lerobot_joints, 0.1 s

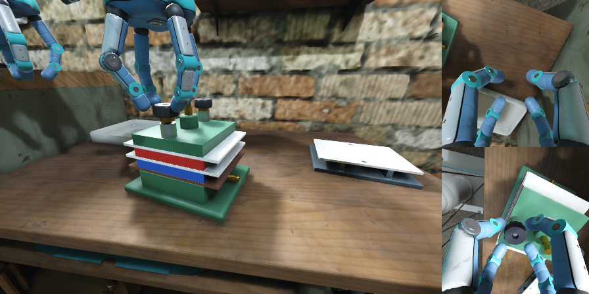R joints 121 11 -82 80 113 -82 125, 365 119 149, 0 0 -100, 84 -55 0, 38, tips 0 -26 123, 25 0 123, 0 26 123, -26 0 123. L joints 83 92 -57 119 -71 97 -156, 391 360 181, -1 0 -100, -91 42 1, 41, tips 0 27 123, 27 0 123, 0 -27 123, -27 0 123. Torso joints 266. Base. Head 10 22. Camera 171 16 170, 91 16 -37, 18 -98 0
{"right_j1.pos": 121.2, "right_j2.pos": 11.4, "right_j3.pos": -82.0, "right_j4.pos": 79.8, "right_j5.pos": 112.7, "right_j6.pos": -81.9, "right_j7.pos": 124.6, "right_grip.pos": 30, "right_thumb_x.pos": 0.0, "right_thumb_y.pos": -25.9, "right_thumb_z.pos": 123.3, "right_index_x.pos": 25.2, "right_index_y.pos": 0.0, "right_index_z.pos": 123.2, "right_middle_x.pos": 0.0, "right_middle_y.pos": 25.6, "right_middle_z.pos": 123.3, "right_ring_x.pos": -25.5, "right_ring_y.pos": 0.0, "right_ring_z.pos": 123.4, "left_j1.pos": 83.5, "left_j2.pos": 92.1, "left_j3.pos": -56.8, "left_j4.pos": 119.2, "left_j5.pos": -70.9, "left_j6.pos": 96.8, "left_j7.pos": -155.9, "left_grip.pos": 33, "left_thumb_x.pos": 0.0, "left_thumb_y.pos": 27.4, "left_thumb_z.pos": 122.9, "left_index_x.pos": 27.1, "left_index_y.pos": 0.0, "left_index_z.pos": 122.8, "left_middle_x.pos": 0.0, "left_middle_y.pos": -27.2, "left_middle_z.pos": 122.9, "left_ring_x.pos": -27.4, "left_ring_y.pos": 0.0, "left_ring_z.pos": 123.0, "t1.pos": 266.2, "forward.pos": 0.0, "left.pos": 0.0, "turn_left.pos": 0.0, "pan.pos": 10.1, "tilt.pos": 22.0}

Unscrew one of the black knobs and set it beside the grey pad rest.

{"right_j1.pos": 122.4, "right_j2.pos": 11.5, "right_j3.pos": -84.5, "right_j4.pos": 80.2, "right_j5.pos": 114.4, "right_j6.pos": -79.6, "right_j7.pos": 150.7, "right_grip.pos": 22, "right_thumb_x.pos": 0.0, "right_thumb_y.pos": -21.1, "right_thumb_z.pos": 123.3, "right_index_x.pos": 20.3, "right_index_y.pos": 0.0, "right_index_z.pos": 123.1, "right_middle_x.pos": 0.0, "right_middle_y.pos": 20.7, "right_middle_z.pos": 123.3, "right_ring_x.pos": -19.7, "right_ring_y.pos": 0.0, "right_ring_z.pos": 123.4, "left_j1.pos": 83.5, "left_j2.pos": 92.2, "left_j3.pos": -56.8, "left_j4.pos": 119.2, "left_j5.pos": -70.9, "left_j6.pos": 96.8, "left_j7.pos": -155.9, "left_grip.pos": 33, "left_thumb_x.pos": 0.0, "left_thumb_y.pos": 27.6, "left_thumb_z.pos": 123.0, "left_index_x.pos": 27.5, "left_index_y.pos": 0.0, "left_index_z.pos": 122.9, "left_middle_x.pos": 0.0, "left_middle_y.pos": -27.6, "left_middle_z.pos": 123.0, "left_ring_x.pos": -27.3, "left_ring_y.pos": 0.0, "left_ring_z.pos": 123.0, "t1.pos": 266.2, "forward.pos": 0.0, "left.pos": 0.0, "turn_left.pos": 0.0, "pan.pos": 10.1, "tilt.pos": 22.0}
